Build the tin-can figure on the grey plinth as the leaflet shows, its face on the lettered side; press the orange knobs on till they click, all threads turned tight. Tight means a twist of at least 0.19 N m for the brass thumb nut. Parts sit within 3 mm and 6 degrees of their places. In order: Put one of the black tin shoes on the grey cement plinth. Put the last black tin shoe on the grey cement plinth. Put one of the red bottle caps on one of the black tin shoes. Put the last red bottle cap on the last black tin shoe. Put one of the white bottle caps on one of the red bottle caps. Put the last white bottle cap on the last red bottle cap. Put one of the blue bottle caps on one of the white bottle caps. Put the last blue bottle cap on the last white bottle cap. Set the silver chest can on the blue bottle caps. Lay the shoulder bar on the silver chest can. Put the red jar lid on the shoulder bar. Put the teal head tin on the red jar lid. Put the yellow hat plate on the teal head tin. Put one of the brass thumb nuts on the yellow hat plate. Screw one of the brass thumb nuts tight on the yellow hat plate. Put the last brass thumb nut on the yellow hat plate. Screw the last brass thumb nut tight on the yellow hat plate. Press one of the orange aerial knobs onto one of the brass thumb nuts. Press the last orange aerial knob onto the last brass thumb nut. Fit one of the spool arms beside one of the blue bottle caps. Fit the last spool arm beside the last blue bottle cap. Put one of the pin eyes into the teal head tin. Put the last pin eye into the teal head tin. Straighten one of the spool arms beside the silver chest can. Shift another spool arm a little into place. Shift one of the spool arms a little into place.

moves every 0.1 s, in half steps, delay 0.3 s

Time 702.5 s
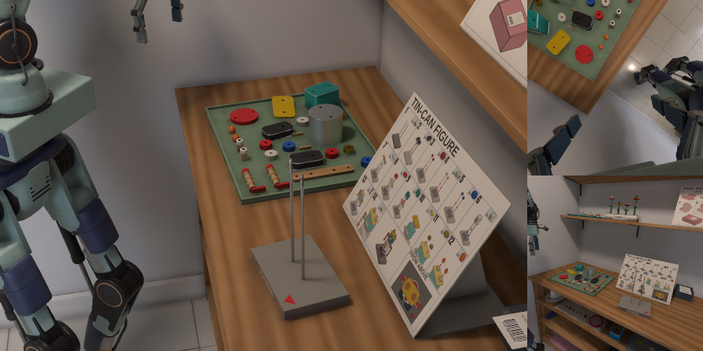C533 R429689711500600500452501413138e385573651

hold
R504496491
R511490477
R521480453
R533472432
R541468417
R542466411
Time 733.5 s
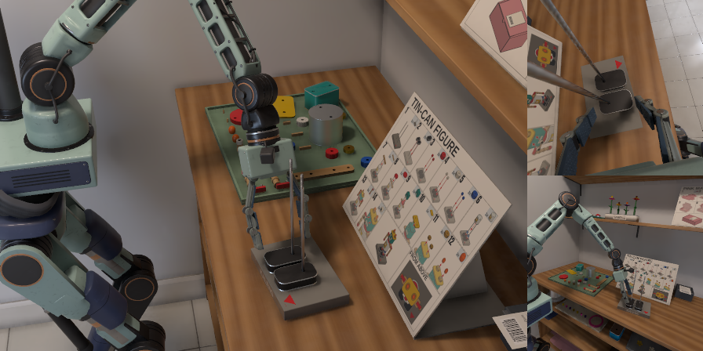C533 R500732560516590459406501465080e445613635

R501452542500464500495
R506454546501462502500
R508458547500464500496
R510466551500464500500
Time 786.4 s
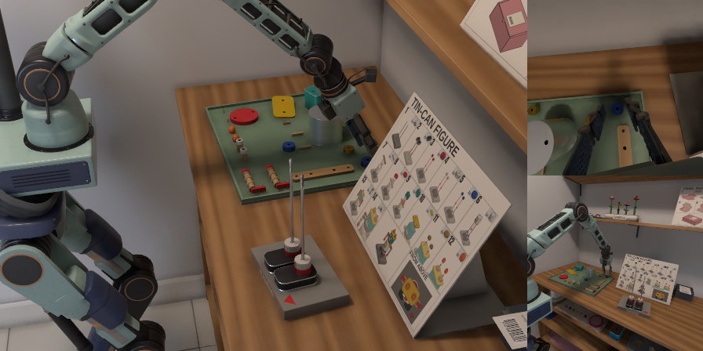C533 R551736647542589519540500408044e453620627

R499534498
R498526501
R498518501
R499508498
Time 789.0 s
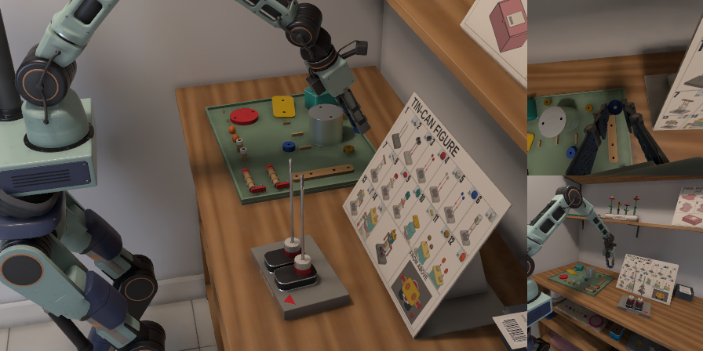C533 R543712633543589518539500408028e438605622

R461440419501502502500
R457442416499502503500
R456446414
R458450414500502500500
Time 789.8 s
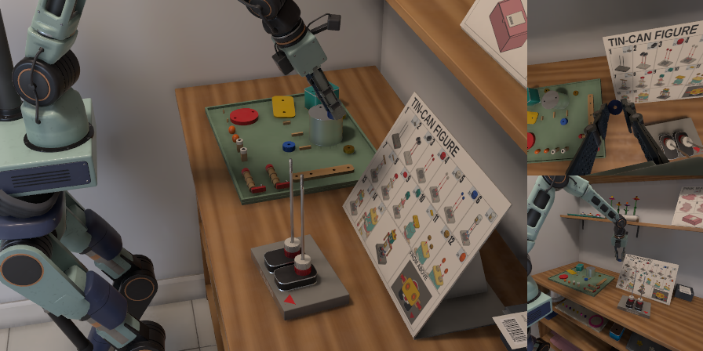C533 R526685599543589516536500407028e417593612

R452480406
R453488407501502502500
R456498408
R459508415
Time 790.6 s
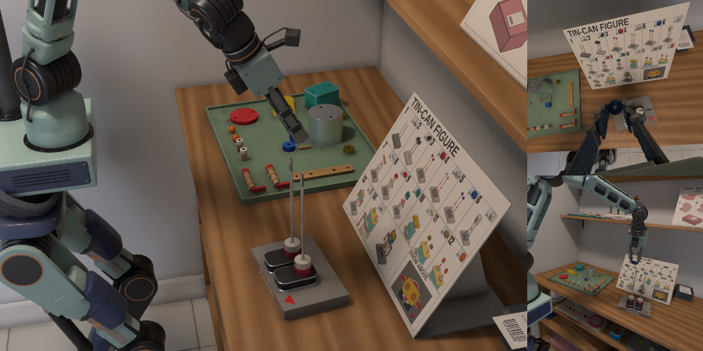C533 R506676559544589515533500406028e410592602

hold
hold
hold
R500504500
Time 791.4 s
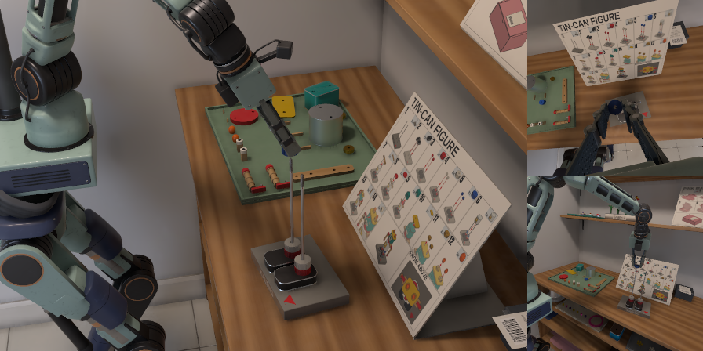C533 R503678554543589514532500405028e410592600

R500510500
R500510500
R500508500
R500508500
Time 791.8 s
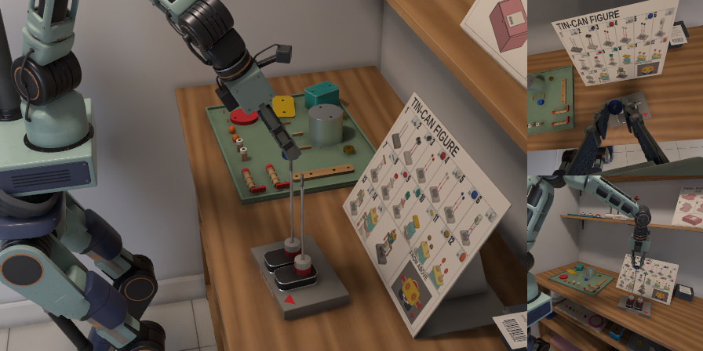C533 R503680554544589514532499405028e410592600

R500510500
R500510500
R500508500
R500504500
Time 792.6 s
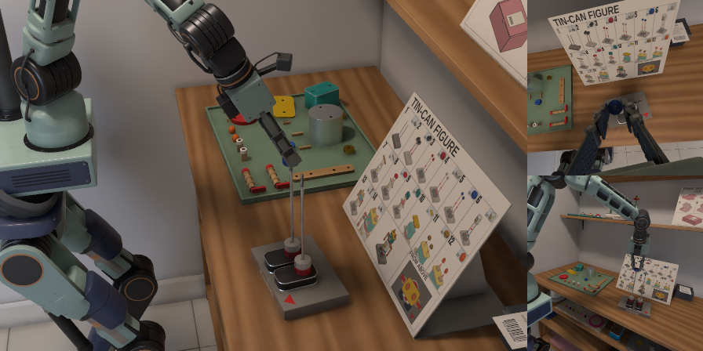C533 R503684554544589514532499405028e411593599

R500538500
R500562500
R500578500
R500590500
R500588500
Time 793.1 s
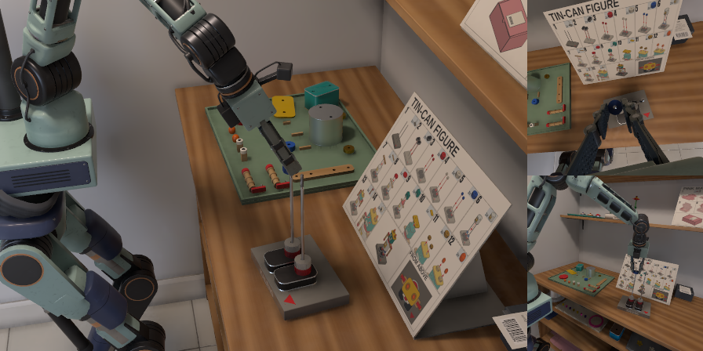C533 R503689554544589514532499405028e412594599

R500588500
R500586500
R498582501
R498572501
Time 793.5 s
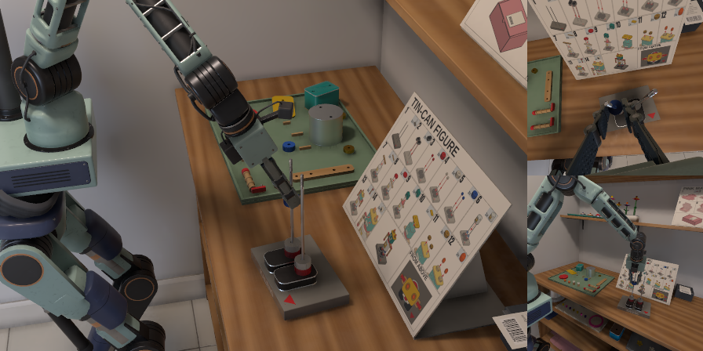C533 R503708554544589514532499405028e418598593

R498556501
R500538500500500500513
R500518500
hold
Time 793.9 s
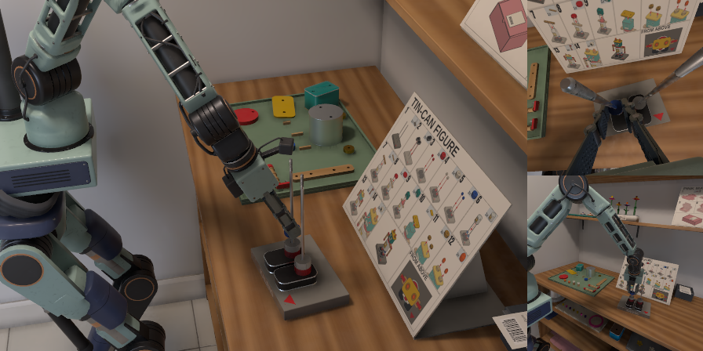C533 R503725554544589514532499405028e423604586

hold
hold
hold
R492482497
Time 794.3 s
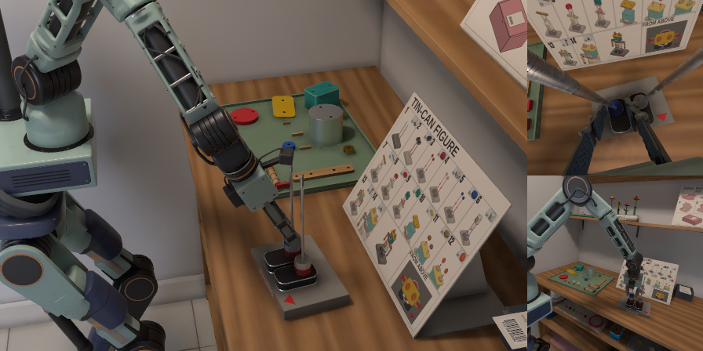C533 R503729554544589514532499405041e425606584

R481462494
R467436492500494500500
R457420495500488500500
R448412504500480500500
R446418518500472500500
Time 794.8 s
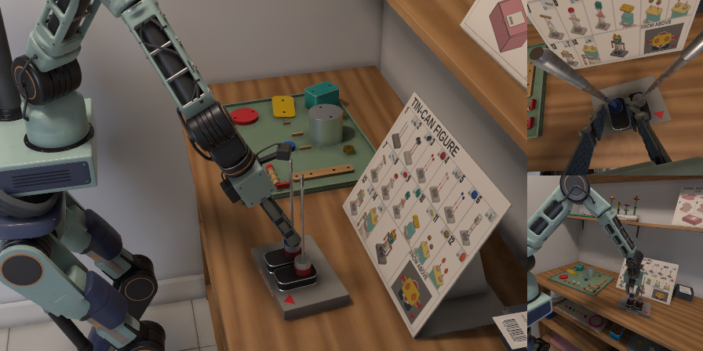C533 R501725553544589514532499405041e422604585

R451432536501466502500
R457448556501462502500
R467470577503458501500
R481490590503458501500
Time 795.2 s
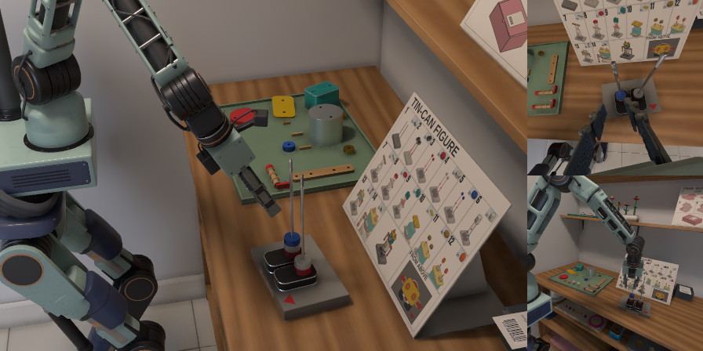C533 R491707554542589519545498411041e411595592

R494506595501460502500
R501516594501460502503
R506522591501460502500
R514526589500460500500
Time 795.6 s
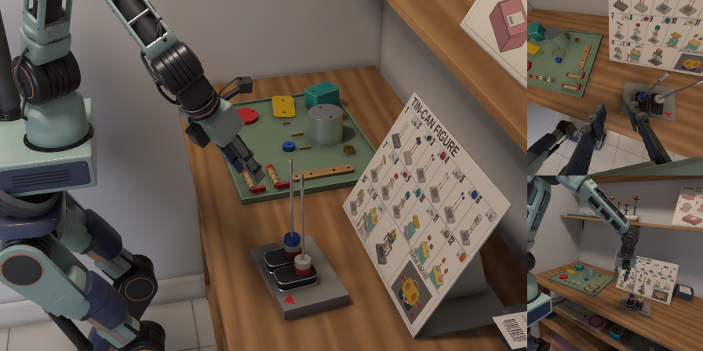C533 R484700569535589531568498427041e406592598

R518530588500460500500
R519532587502460499500
R521532586502460499500
R522532583500462500500
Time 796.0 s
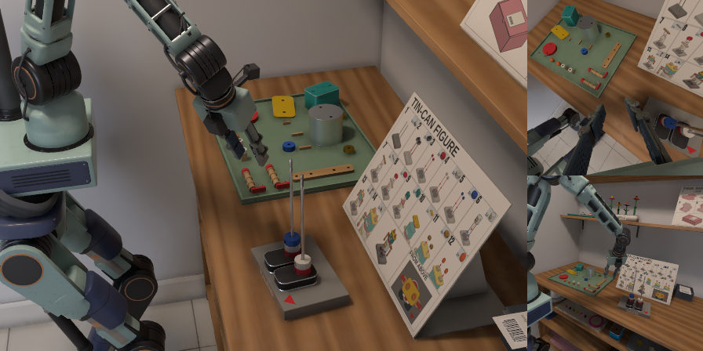C533 R485705589524589539587499450044e409592600

R524532582500464500500
R526532581500462500500e555526510
R527532580500462500500
R527536585500462500500
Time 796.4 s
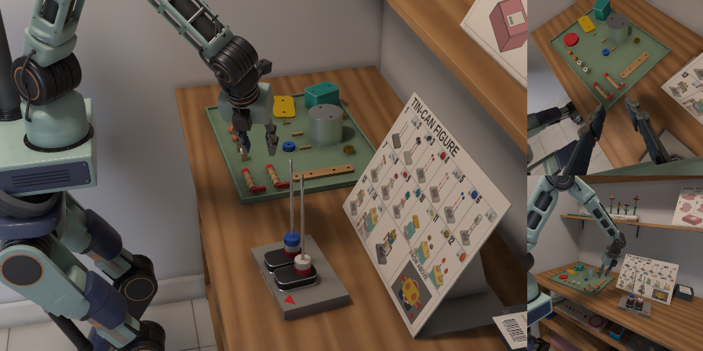C533 R490712608511589544598499478044e418596600

R527536583500462500500
R527534580501462497500
R528532582501462497500
R526534581500462500500
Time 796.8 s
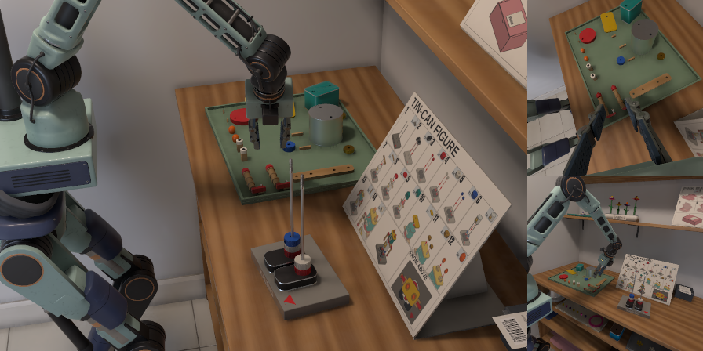C533 R496719626497589545600500507044e430602602

R524534582500464500500
R523536585501466497500
R521534586501474497500
R518534583499482498500
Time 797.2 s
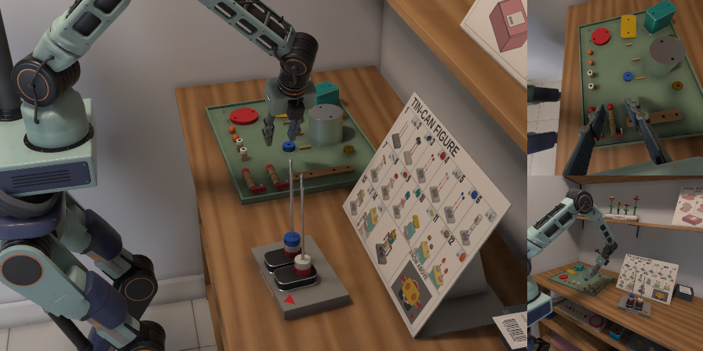C533 R502726643484589542593500536044e443612607

R511526566500490500500
R506516542
R504508521501500497500
hold
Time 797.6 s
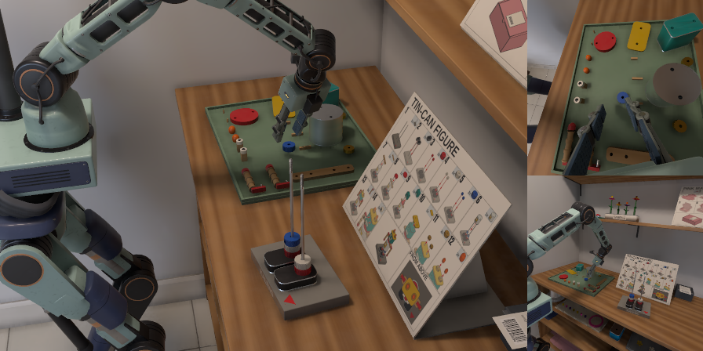C533 R506734662476589538584500554044e454622616

hold
hold
hold
R500512500
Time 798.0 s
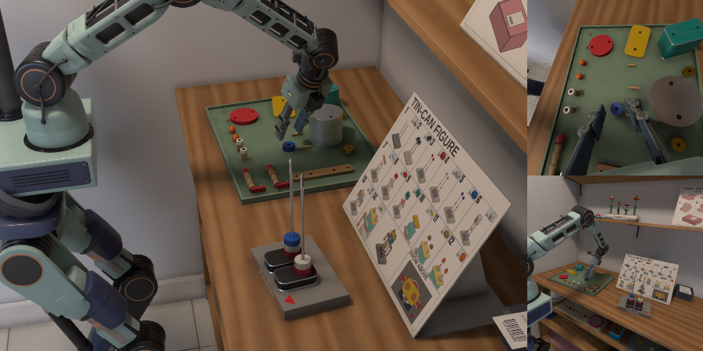C533 R507736668475589538583499556044e456625619

R500526500
R499534498
R499536498
R499528498
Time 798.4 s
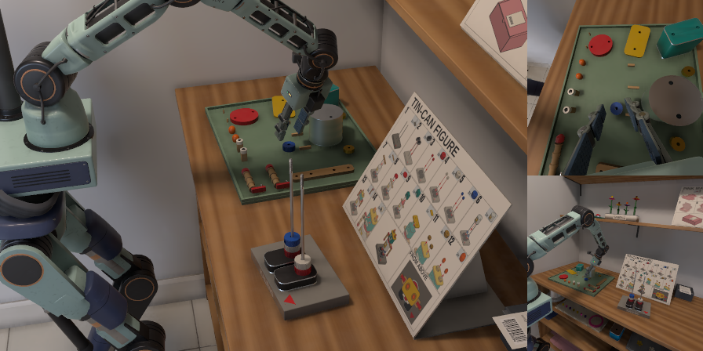C533 R507737668476589538583499556044e456625619

R500518500
R500506500500500500500
hold
hold
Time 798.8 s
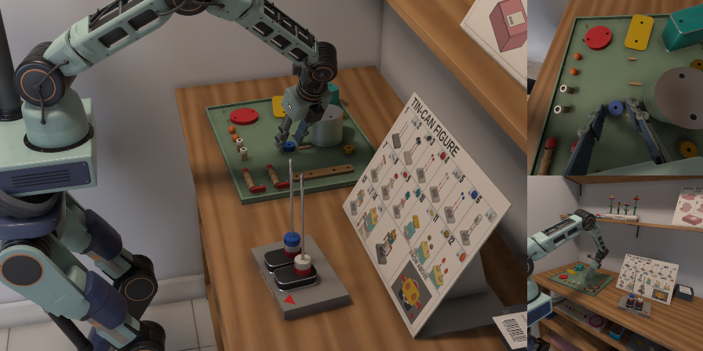C533 R507744667476589538583499556044e459629618

R500500500500500500460
R500500500500500500460
R500500500500500500460
R500500500500500500462
hold
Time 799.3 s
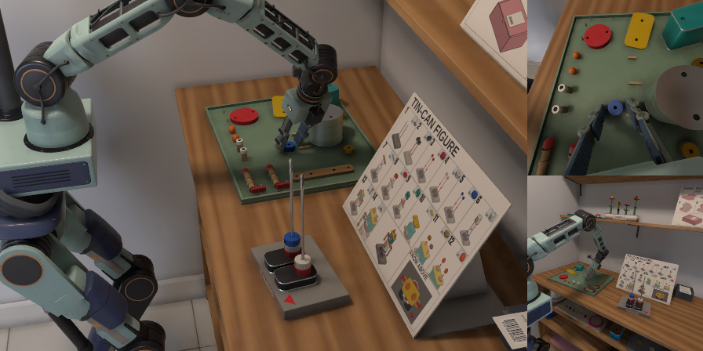C533 R507745667476589538583499556044e459629618

hold
hold
hold
R500482500
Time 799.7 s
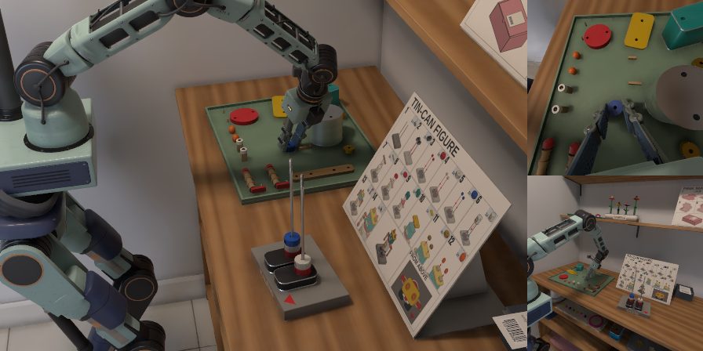C533 R507745667476589538583499556028e459629618

R499458498
R500430487500506500500e472456498
R501412475500512500500
R500406460501520502500
R499410449501528502500
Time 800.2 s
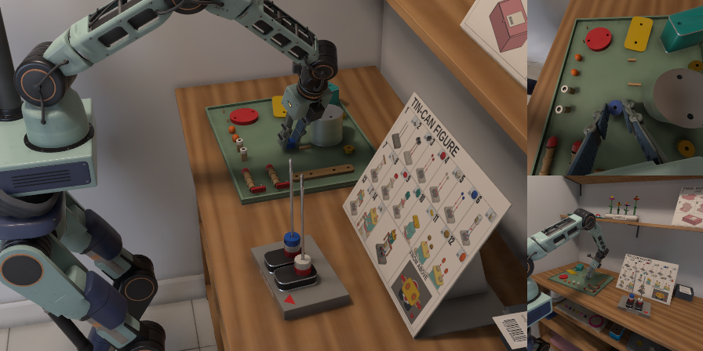C533 R507741667476589538583499556028e457627618

R500418439501536502500
R501428436501538502500
R503434431499538503500
R501436428499538503500
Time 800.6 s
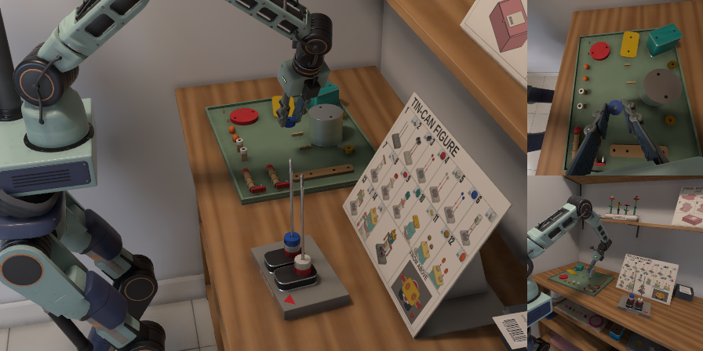C533 R507722659482589541591499542028e447614614

R499440424500538500500
R500444421500538500500
R501448419501538502500
R504452419501538502500
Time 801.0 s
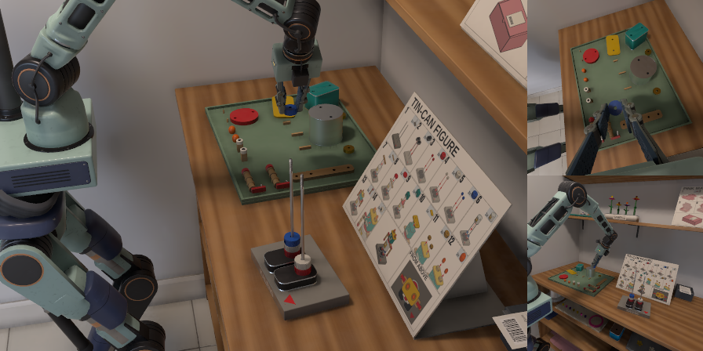C533 R507707645494589545599499515027e435603610

R503452418500538500500
R500456417498538501500
R500458412498538501500
R501462414500538500500
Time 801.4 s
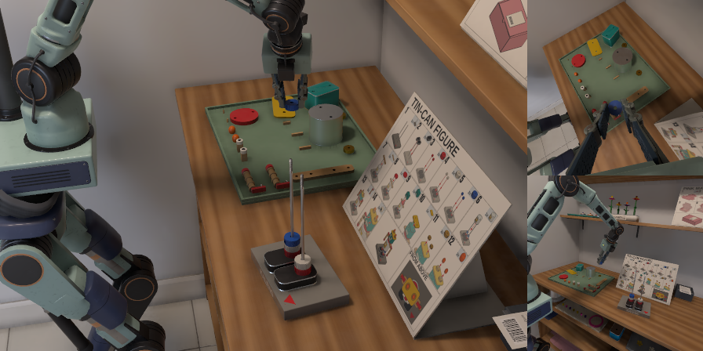C533 R507695627507589545599499485027e424597607

R502464411500538500500
R501466410500538500500
R501470410500538500500
R501474410500538500500
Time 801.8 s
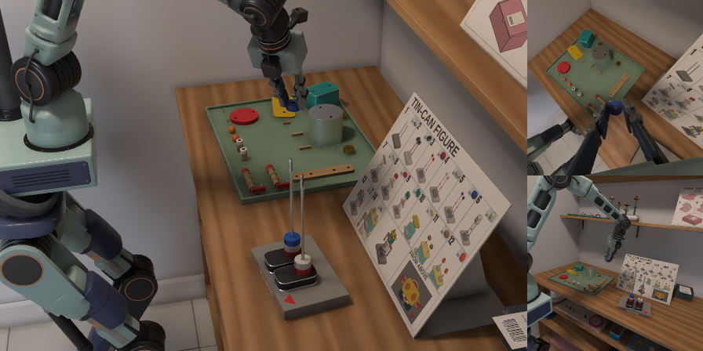C533 R507687611518589542592499461027e416593606

R502476407498538501500
R502478407498538501500
R501484405500538500500
R500488403500538500500
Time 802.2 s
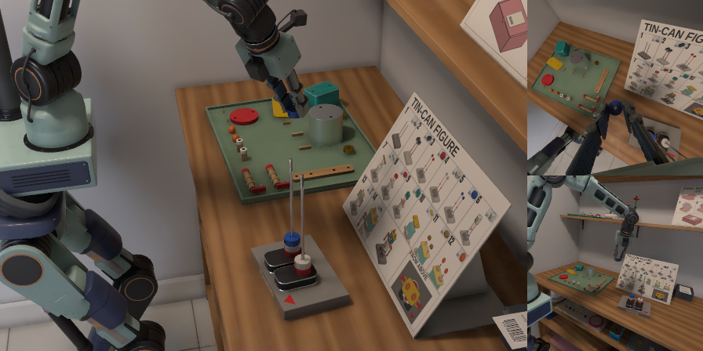C533 R507680591530589535577500436027e412592604

R501494401500538500500
R501500401497536499500
R500506399497528499500
R500512408500518500500
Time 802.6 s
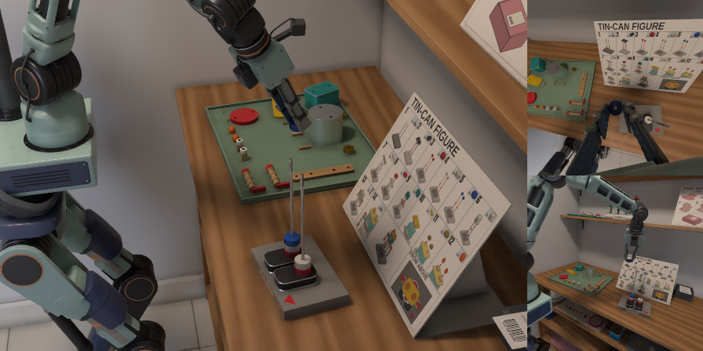C533 R508675571538589526556500417027e412593601

R500516430500510500500
R501514457
R500506478497502499500
hold
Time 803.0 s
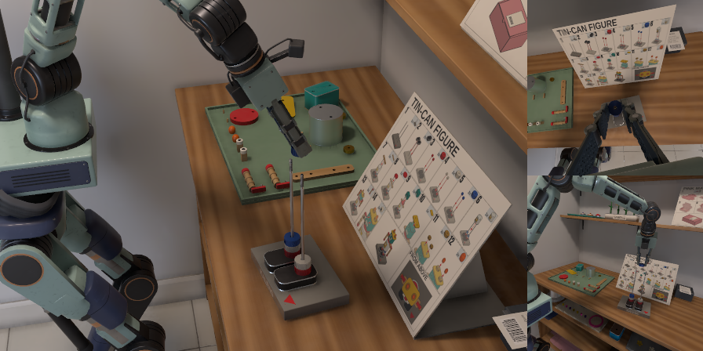C533 R508676547543589516534500406027e415596594

hold
hold
hold
R500502500
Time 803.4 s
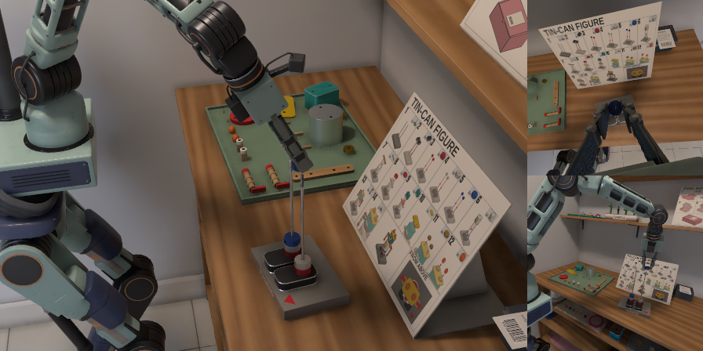C533 R508678540543589514532500405027e417598591

R500504500
R501508502
R501510502
R503508501501500497500
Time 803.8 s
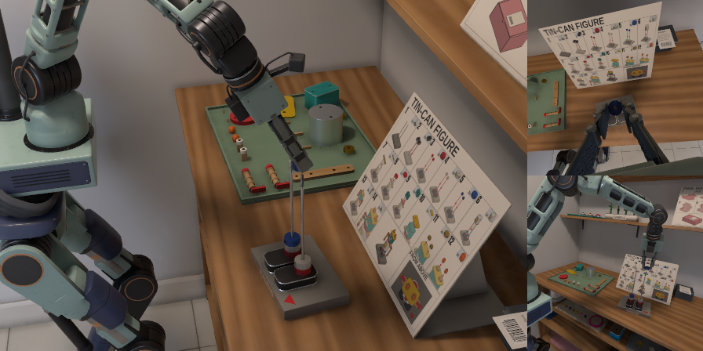C533 R508678541543589514532499405027e417598591

R502508499
R500508500
R500508500
R500508500
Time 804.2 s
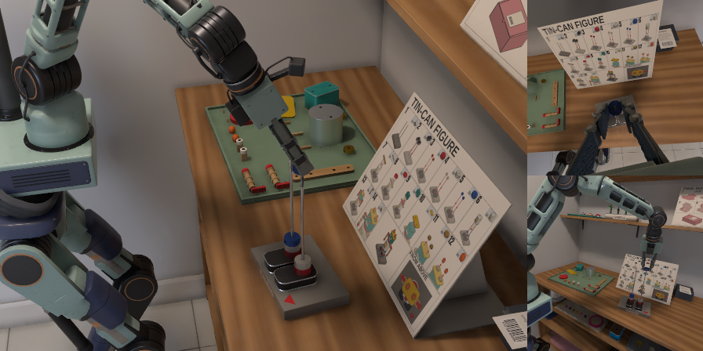C533 R508680541544589515532499405027e417598591

R500510500
R500510500
R500510500
R500508500
